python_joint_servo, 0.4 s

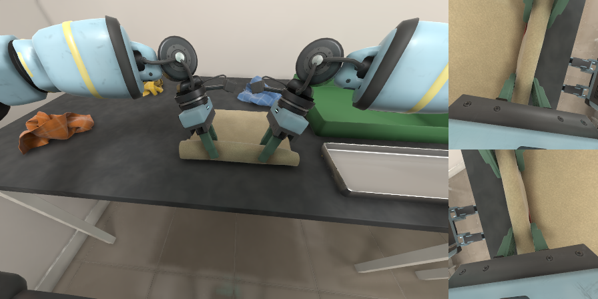R joints 146 29 -102 91 -52 76 -31, 522 -63 33, -23 34 -91, 97 0 -25, 31. L joints 146 29 -102 92 -53 75 -30, 522 60 32, -22 -35 -91, -97 -1 24, 32. Torso joints 214. Base. Head 6 46. Camera 254 8 311, 69 7 -72, 10 -100 0
right.servo_j([2.546, 0.503, -1.783, 1.595, -0.916, 1.327, -0.534])
right.gripper.move(0.031)
left.servo_j([2.545, 0.502, -1.783, 1.599, -0.918, 1.310, -0.520])
left.gripper.move(0.032)
torso.move(0.214)
base.move(0.000, 0.000, 0.000)
head.move(0.099, 0.800)

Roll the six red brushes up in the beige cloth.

right.servo_j([2.468, 0.422, -1.767, 1.371, -0.728, 1.538, -0.591])
right.gripper.move(0.028)
left.servo_j([2.459, 0.419, -1.759, 1.372, -0.735, 1.524, -0.572])
left.gripper.move(0.027)
torso.move(0.217)
